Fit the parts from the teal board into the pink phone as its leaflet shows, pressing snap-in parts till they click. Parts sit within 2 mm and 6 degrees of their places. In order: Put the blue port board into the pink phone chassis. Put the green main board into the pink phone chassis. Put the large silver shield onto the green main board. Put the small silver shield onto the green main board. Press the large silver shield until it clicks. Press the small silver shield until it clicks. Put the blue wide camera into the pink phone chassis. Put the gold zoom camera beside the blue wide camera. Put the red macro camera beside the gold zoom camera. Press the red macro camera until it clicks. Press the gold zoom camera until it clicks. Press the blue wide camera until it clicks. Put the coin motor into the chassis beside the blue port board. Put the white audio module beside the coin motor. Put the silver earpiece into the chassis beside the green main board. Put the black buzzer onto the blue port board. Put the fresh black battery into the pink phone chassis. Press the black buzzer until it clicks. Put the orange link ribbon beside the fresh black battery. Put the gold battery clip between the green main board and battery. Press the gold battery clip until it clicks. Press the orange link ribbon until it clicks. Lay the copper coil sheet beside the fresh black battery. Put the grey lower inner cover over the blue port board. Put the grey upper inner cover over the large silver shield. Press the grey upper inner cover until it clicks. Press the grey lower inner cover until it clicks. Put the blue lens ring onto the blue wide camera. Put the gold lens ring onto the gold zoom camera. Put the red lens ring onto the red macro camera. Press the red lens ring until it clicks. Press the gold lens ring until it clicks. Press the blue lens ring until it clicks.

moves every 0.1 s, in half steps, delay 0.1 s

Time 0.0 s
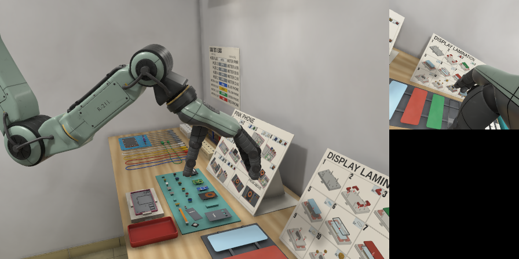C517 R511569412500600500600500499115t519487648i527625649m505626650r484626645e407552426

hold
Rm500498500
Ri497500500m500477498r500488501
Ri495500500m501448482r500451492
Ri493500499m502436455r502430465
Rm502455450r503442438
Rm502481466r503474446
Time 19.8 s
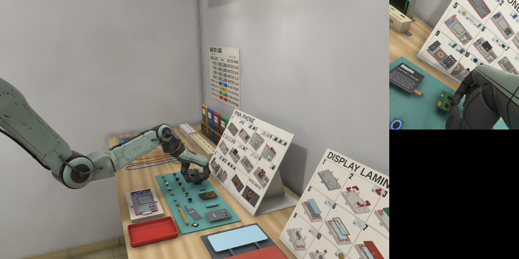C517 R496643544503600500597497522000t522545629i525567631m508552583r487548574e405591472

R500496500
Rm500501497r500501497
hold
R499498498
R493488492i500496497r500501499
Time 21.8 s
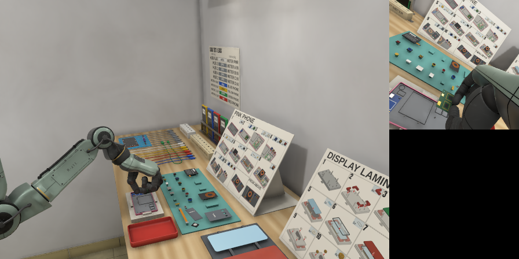C517 R452630500501600503598499520000t522545629i525567631m508553578r487551569e366605434

R472496473499502503500
R483498482
R490500492
hold
hold
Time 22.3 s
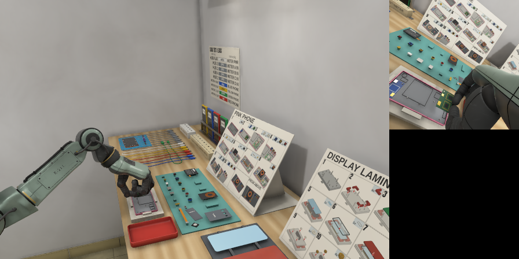C517 R446629495500600503598500520000t522545629i525567631m508553578r487551569e360604427

R500500500
hold
R500510500e499510498
R500526500e499526498
R500536500e500538500
R500532500e500536500
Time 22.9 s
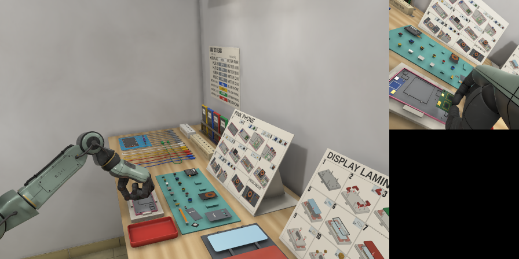C517 R446633495500600503598500520000t522545629i525567631m508553578r487551569e360607427

R500518500e500522500
hold
hold
hold
hold
R500514500
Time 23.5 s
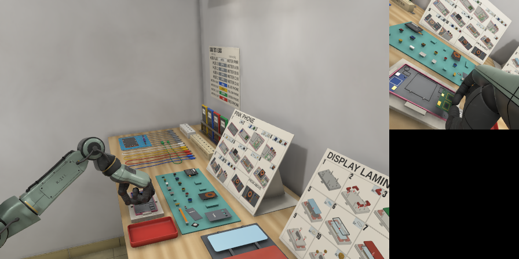C517 R446637495500600503598500520000t522545629i525567631m508553578r487551569e360612428

R500526500
R500528500
R500522500
R500514500
hold
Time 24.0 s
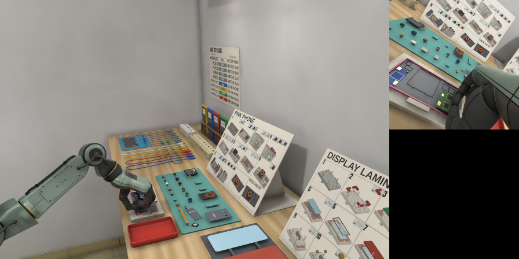C517 R446642495500600502598500520000t522545629i525567631m508553578r487551569e359612426

hold
hold
R503502498502496511500
R506504499503492521500
R504504500502494515500
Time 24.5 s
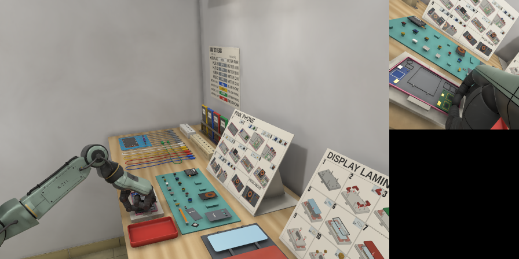C517 R446643495494600503597505522000t522545629i525567631m508553578r487551569e359612427

R503504501
hold
hold
hold
Rt500503498i500498499
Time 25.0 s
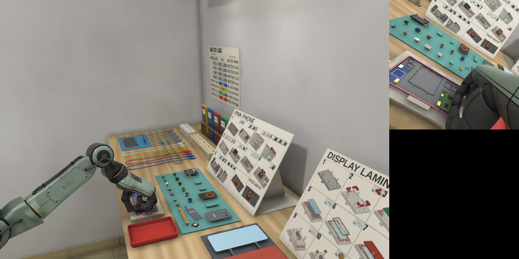C517 R447644495490599504597509523000t522545629i525567631m508553578r487551569e361612430

Rt500501500i500499500
Rt500499500i500501500
hold
Rt500498500i500502500
Ri500502500m500499505r500499504
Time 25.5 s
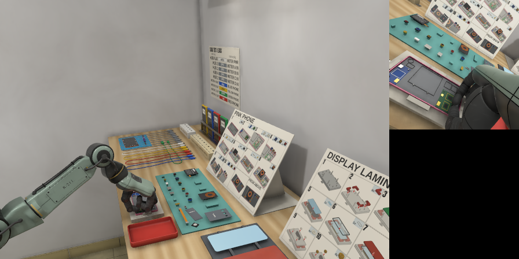C517 R447644495490599504597509523000t522544629i525567631m508553578r487551569e361612430

Rm500500507r500499506
R500496500m500500507r500499507
R500490500m500500506r500499506
R501484497m500500503r500499504
R500482496499500503500m500500503
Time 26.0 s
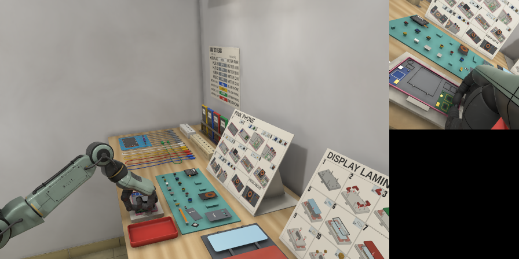C517 R447642495490599504597509523000t522543629i525569631m508552588r487549578e361612430

R501482495r500500501
R501484495r500500501
R501490497
hold
hold
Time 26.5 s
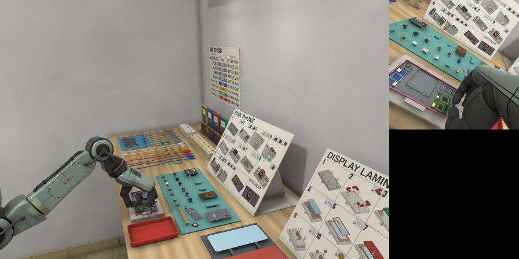C517 R447639493489599504597510523000t522543629i525569631m508552589r487548580e362612431

hold
R507494512499500498500t500497500i499504500
R514490527500500496500t500496500i499505500
R521492543500500496500
R527496556500500496500
R533498571499500494500
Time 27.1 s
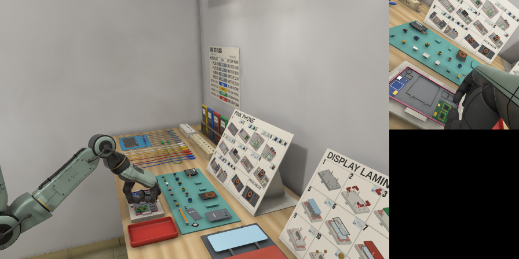C517 R450637499491600503597508523005t522539629i524574631m508552590r487548580e367613434

R539498584499500494500
R542498589498500492500
R543500588499500491500
R538504580500500493500
R533506571500500493500
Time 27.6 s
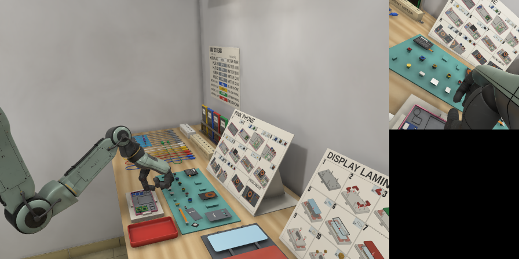C517 R461637521497600501597503523006t522539629i524574631m508552590r487548580e381611450

R527510556500500493500
R521514543
R513518530502500496500
R507518515
R503510505501500497500
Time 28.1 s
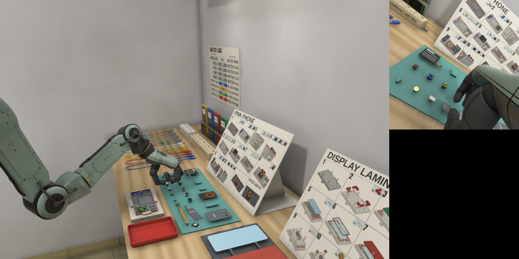C517 R468640536501600500597499523006t522539629i524574631m508552590r487548580e387608460

hold
hold
R501510497
R501518497
R502518499
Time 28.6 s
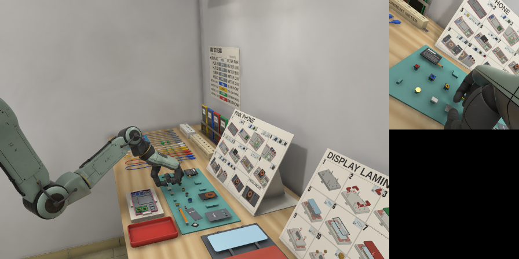C517 R468642537503600501597497523006t522539629i524574631m508552590r487548580e387608460

R500512500
R500506500
hold
hold
Rt500504500i500498500
Rt500507500i501495500
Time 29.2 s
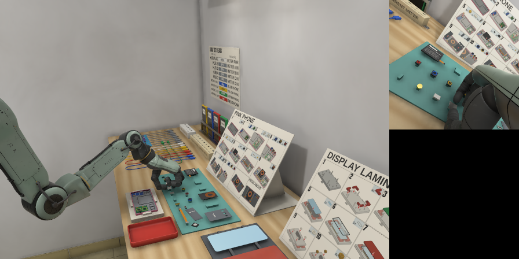C517 R468645537503600501597497523006t522539629i524574631m508552590r487548580e387608459

Ri501495500
Ri501495500
Rt500501498i500497498m500500499r500500499
Rm500500497r500500497
Rm500499496r500500496
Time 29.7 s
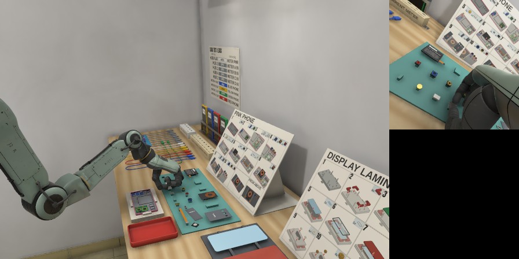C517 R468645537503600501597497523001t522542630i524572632m508552589r487548579e387608459

R500496500m500500496
R500490500m500500497r500501497
R500484500
R500482500m500500498r500501498
R500488500
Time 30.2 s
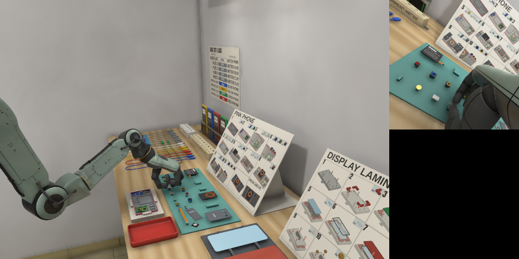C517 R468644537503600501597497523001t522541629i524571631m508552584r487549574e387608459

hold
hold
R496488493
R492478484
R485478467499502503500
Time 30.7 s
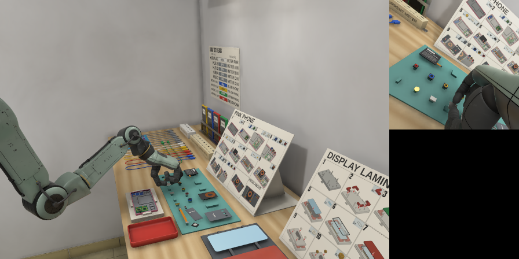C517 R468640536503600501597497523001t522541629i524571631m508552583r487550573e387608459

R476484449498504504500
R467490433498504504500
R463494422498504504500
R461498416496504505500
R460502417496504505500
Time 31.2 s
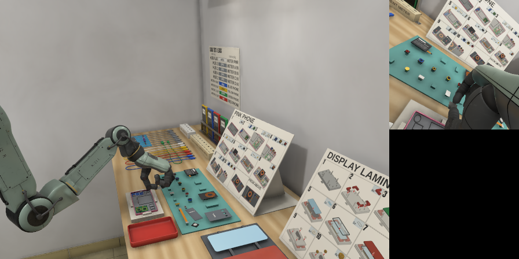C517 R460637519500600499598500520001t522541629i524571631m508552583r487550573e380611449

R464506424496504505500
R470512434496504505500
R476518449498504504500
R482522462
R488522477
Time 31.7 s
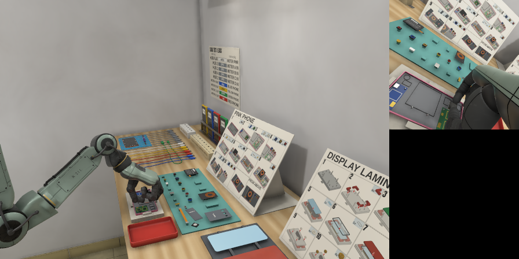C517 R451640501496600498599504516001t522541629i524571631m508552583r487550573e369613436

R494520490498502501500
R498514497
R500506500498500501500
hold
hold
